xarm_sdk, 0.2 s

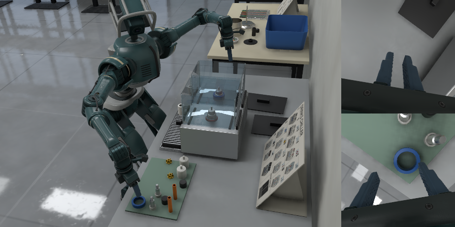R 434 -640 84, 6 15 -99, 91 -42 -1, 68. L 432 328 243, 13 4 -99, 49 -87 3, 18. Base. Camera 1195 -1468 1158, -46 70 -55, 85 51 -7
right.set_servo_cartesian([433.8, -640.3, 83.5, -179.5, -9.5, 64.8])
right.set_gripper_position(528)
left.set_servo_cartesian([431.9, 328.2, 243.4, 178.0, -7.8, 29.9])
left.set_gripper_position(138)
base.move(0.0, 0.0, 0.0)

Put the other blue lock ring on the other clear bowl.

right.set_servo_cartesian([433.8, -640.2, 83.7, -179.6, -9.4, 64.6])
left.set_servo_cartesian([431.7, 328.3, 243.4, 178.0, -7.8, 29.9])
base.move(-0.1, 0.2, 0.0)
